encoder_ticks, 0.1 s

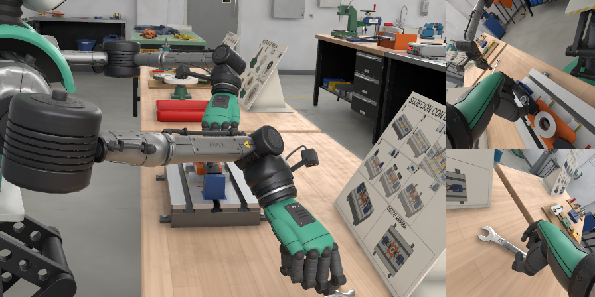R joints 66 90 -68 114 47 -87 103, 441 -505 24, 1 -2 -100, 29 -96 2, 15, tips 17 26 106, 17 68 107, 6 43 74, -10 40 66, -22 39 60. L joints 97 17 -83 80 118 -76 -62, 456 -84 104, 1 -1 -100, 53 85 -1, 17, tips 15 -25 124, 15 -69 125, 6 -43 74, -10 -40 66, -21 -39 60. Torso joints 203. Base. Camera 32 -1099 437, 39 88 -27, 92 -39 4
2801,3070,1278,3346,2587,1064,3218,15,17,26,106,17,68,107,6,43,74,-10,40,66,-22,39,60,3146,2236,1102,2955,3389,1184,1339,17,15,-25,124,15,-69,125,6,-43,74,-10,-40,66,-21,-39,60,203,0,0,2048

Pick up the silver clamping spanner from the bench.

2796,3064,1275,3342,2579,1063,3221,15,17,26,106,17,68,107,6,43,74,-10,40,66,-21,40,60,3146,2236,1102,2955,3389,1184,1339,17,15,-25,124,14,-69,125,6,-43,74,-10,-40,65,-21,-39,60,203,0,0,2048
